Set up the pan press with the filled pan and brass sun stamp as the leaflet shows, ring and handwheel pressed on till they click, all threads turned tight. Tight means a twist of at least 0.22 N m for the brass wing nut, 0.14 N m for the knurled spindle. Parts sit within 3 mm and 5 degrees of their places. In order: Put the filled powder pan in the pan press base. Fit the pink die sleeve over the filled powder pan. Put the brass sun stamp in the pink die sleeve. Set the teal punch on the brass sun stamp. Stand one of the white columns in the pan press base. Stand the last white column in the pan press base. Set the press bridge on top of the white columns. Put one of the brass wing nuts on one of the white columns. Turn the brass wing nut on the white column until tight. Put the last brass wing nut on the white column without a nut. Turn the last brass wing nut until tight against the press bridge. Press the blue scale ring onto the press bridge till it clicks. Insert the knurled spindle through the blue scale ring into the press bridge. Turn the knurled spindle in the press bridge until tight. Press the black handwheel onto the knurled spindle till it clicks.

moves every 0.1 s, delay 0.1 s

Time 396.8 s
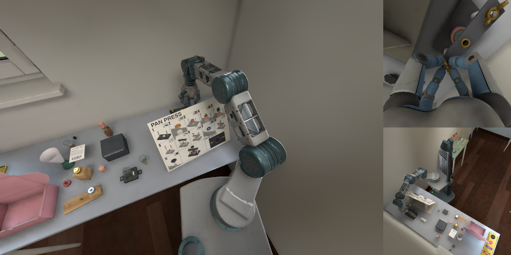C554 R500657412500600500497500600019t500481657i519500657m500519658r482500657e533575350 E494554

R500499500500554500500t500502500
R500499500500554500500e500500500
R500500500500554500500m500499499
R500500500500553500500
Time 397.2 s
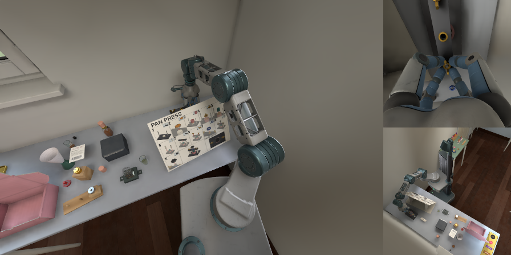C554 R500657412500600500568500573019t500481658i519500657m500519658r482500657e533574351 E494554

R500500500500553500500
R500500501500554500500
R500499500500554500500e501499499
R500500500500554500500
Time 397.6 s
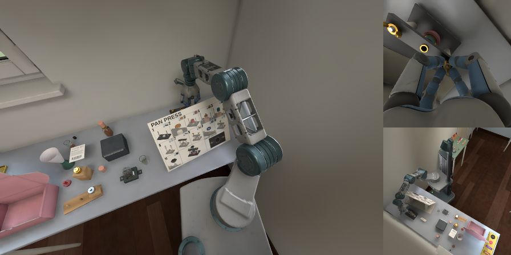C554 R500657412500600500600500505018t500482658i519500657m500519657r482500657e533573351 E494554

R501500500500553500500
R500500500500553500500
R500500500500550500500
R500499500500532500500e500500500
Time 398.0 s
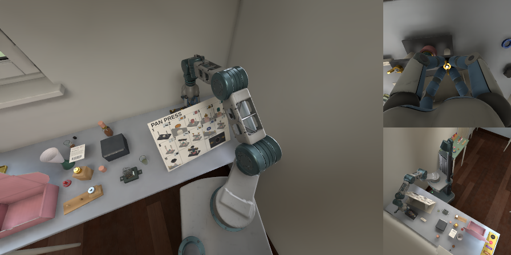C554 R500657412500600500576500435018t500482658i519500657m500519657r482500657e532572351 E494554

R500499500500513500500
Rm500498500
R500500500
hold
R500497500
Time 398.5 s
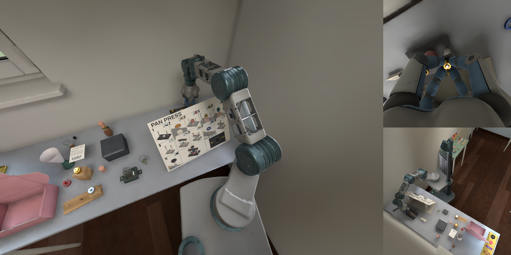C554 R500657412499600500568500426018t500482658i519500657m500519658r482500657e532572351 E494554

R500491500
R500487500t500500499
R500487500
R500491500500488500500
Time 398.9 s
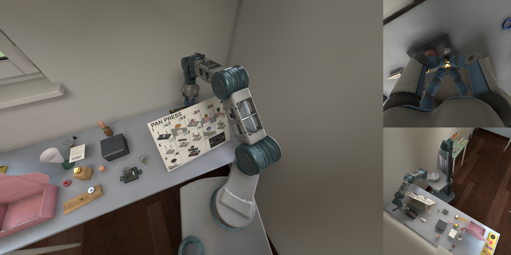C554 R500652412499600500568500427017t500482657i519500657m500518657r482500657e533570350 E494554

R500496500500467500500m500501500
R501499500500452500500t500500501
R501500500500447500500e502504500
R500500500500446500500
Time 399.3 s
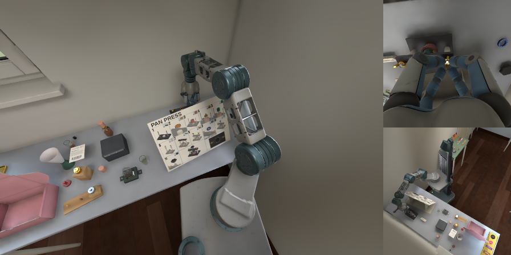C554 R500651412500600500595500468018t500482657i519500657m500518657r482500657e533571350 E494554

R500500500500446500500
R500500500500446500500
R500500500500446500500e501504500
R500500500500446500500
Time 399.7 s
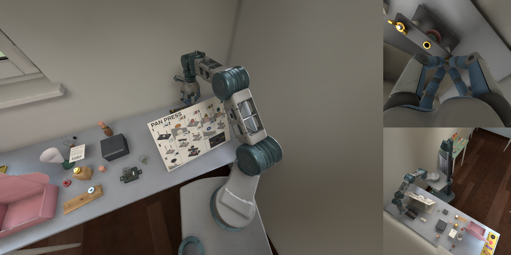C554 R500651412500600500590500544018t500482658i519500657m500519658r482500657e533572350 E494554

R500500500500446500500
R500500500500446500500
R500500500500446500500e502504498
R500500500500446500500
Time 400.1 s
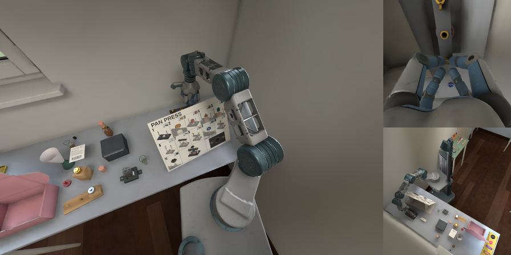C554 R500651412500600500532500595018t500482658i519500657m500519658r482500657e533573350 E494554

R500500500500446500500
R500500500500446500500
R500500500500446500500e501503500
R500499500500446500500
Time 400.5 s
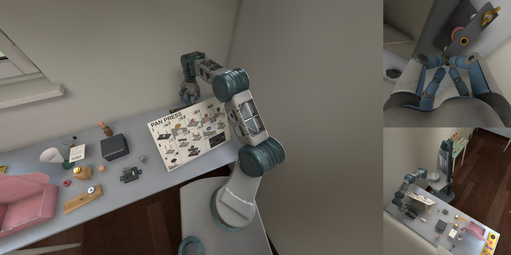C554 R500651412500600500447500585018t500482658i519500657m500519658r482500657e534574350 E494554

R500500500500446500500
R500500500500446500500e501506501
R500500500500446500500
R500500500500446500500
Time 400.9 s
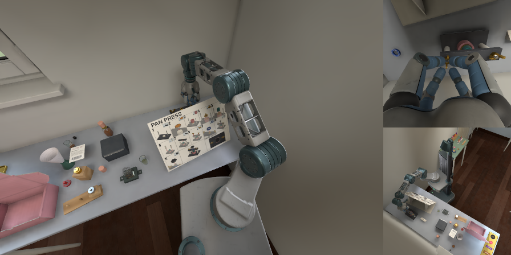C554 R500651412500600500405500532018t500482658i519500657m500519658r482500657e534576350 E494554

R500500500500446500500
R500500500500446500500
R500500500500446500500e501503499
R500503500500458500500
